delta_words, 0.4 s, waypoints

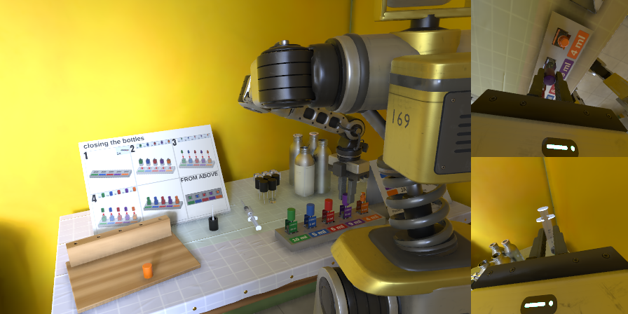R 536 248 1137, -11 2 99, 99 0 11, 15. L 304 456 958, 0 100 0, 51 0 -86, 21. Base. Camera 1293, -1 31 95, 100 4 0

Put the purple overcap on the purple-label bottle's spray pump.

R close 15 L down 8 tipaway 0 close 8 B500500500
